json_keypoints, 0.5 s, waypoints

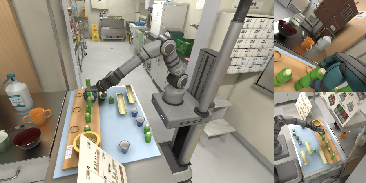R 602 -9 144, 20 -10 -98, 87 -44 22, 26, tips 13 18 105, 18 57 106, 3 55 105. Base. Camera 534 706 651, -25 -81 -54, -97 25 6
{"arm": {"points": [578.1, 3.3, 260.8, 581.6, 1.2, 138.7, 621.6, -18.8, 148.8], "thumb": [12.8, 17.7, 104.6], "index": [17.5, 57.0, 105.6], "middle": [2.9, 55.2, 105.1]}, "base": [0.0, 0.0, 0.000]}

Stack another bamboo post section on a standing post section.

{"arm": {"points": [597.9, -18.1, 261.4, 608.0, -23.2, 141.0, 634.9, -36.8, 147.8], "thumb": [14.4, 32.7, 101.5], "index": [17.0, 46.3, 102.8], "middle": [3.2, 51.8, 104.1]}, "base": [0.2, 0.2, 0.000]}
